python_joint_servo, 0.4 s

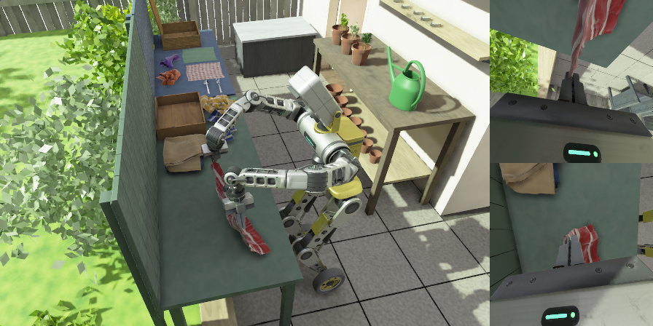R joints 117 4 -119 55 -69 101 -47, 540 -115 1043, 0 -38 -93, -100 0 0, 2. L joints 122 29 -124 69 103 -97 -60, 540 301 1043, 0 37 -93, -100 0 0, 2. Torso joints 366. Base. Camera 769 1112 2112, -22 -71 -66, -95 32 -3
right.servo_j([2.043, 0.062, -2.077, 0.968, -1.201, 1.758, -0.828])
right.gripper.move(0.002)
left.servo_j([2.124, 0.513, -2.163, 1.211, 1.790, -1.685, -1.044])
left.gripper.move(0.002)
torso.move(0.366)
base.move(0.000, 0.000, 0.000)

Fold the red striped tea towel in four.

right.servo_j([2.032, 0.046, -2.076, 0.948, -1.202, 1.757, -0.830])
right.gripper.move(0.000)
left.servo_j([2.116, 0.519, -2.165, 1.201, 1.781, -1.679, -1.057])
left.gripper.move(0.000)
